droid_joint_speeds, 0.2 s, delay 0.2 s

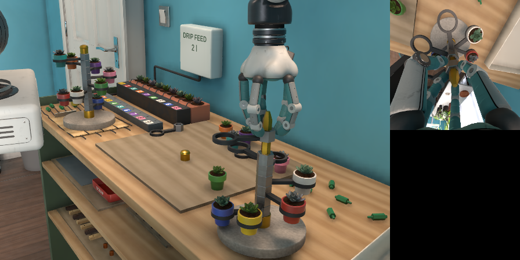R joints 13 25 105 -7 50 98, 565 -144 237, -2 -10 -99, -28 -95 10, 53, tips 0 -35 146, 20 -6 153, 20 28 146, -20 28 146, -19 -6 152. Torso joints 804. Camera 159 -844 504, 33 89 -33, 94 -35 0

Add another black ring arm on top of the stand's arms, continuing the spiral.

[-0.01, 0.01, 0.00, 0.00, -0.02, 0.01, 0.66, 0.000, 0.000, 0.000, 0.000, 0.000, 0.000, 0.000, 0.000, 0.000, 0.000, 0.000, 0.000, 0.000, 0.000, 0.000, 0.000]
